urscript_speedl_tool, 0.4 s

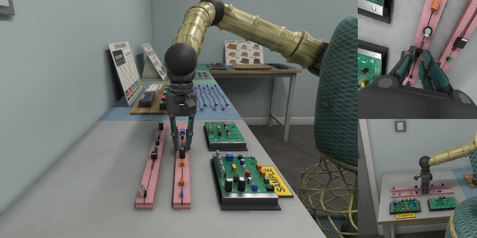R 6 291 658, 0 100 0, -100 0 1, 20. Camera 327, 0 32 95, 100 1 0

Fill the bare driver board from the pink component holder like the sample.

speedl(in_tool([0.000, 0.000, 0.002, 0.00, 0.00, 0.00]), a=5)
rq_move(254)
